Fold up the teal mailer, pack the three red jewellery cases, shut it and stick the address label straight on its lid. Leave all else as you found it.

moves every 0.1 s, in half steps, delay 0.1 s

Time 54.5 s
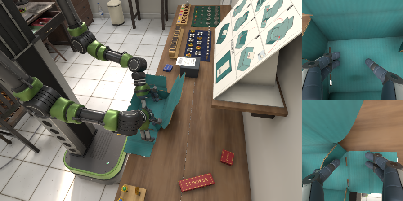C550 R488688362523597508479513403060t500461645i512538647m488538647e388625360 L489693404537592490462506408060t500539645i512463646m488461647e401628468

R538522532490502503500t500498500 Lm500501500
R531518519494502502500
R511506507
R484490497
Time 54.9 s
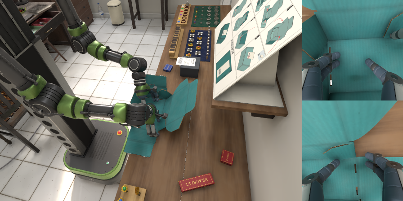C550 R494691367522598502477507403060t500461645i512538647m488538647e393624362 L489693404537592490462506408060t500540645i512463646m488462647e401628468

R454474487504500499500
R430456478506498498500
R422440466506498500500
R427428456503498503500t500501500
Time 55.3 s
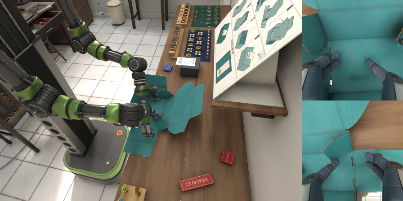C550 R487686365522597504478509403062t500459645i512538647m488538647e388626362 L489693404537592490462505408060t500540645i512463646m488462646e401628469

R435422447502500506500
R440418444502500506500 Lt500508501
R454436454t500501500 Lm500501500
R472462471501500504500
